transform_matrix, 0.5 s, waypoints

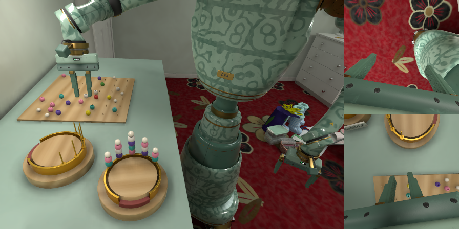R 470 -352 957, 18 18 -97, 71 -70 0, 27. L 88 354 655, -1 1 -100, 0 -100 -1, 110. Base. Camera 803 160 1282, -72 -39 -57, -53 85 8
right matrix: 0.676 0.715 0.180 0.470 0.691 -0.700 0.181 -0.352 0.255 0.002 -0.967 0.957; gripper: 0.027
left matrix: 1.000 -0.001 -0.005 0.088 -0.001 -1.000 0.006 0.354 -0.005 -0.006 -1.000 0.655; gripper: 0.110
base: 0.000 0.000 0.000

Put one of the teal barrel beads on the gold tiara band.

right matrix: 0.929 0.209 0.306 0.422 0.200 -0.978 0.062 -0.403 0.312 0.004 -0.950 0.911
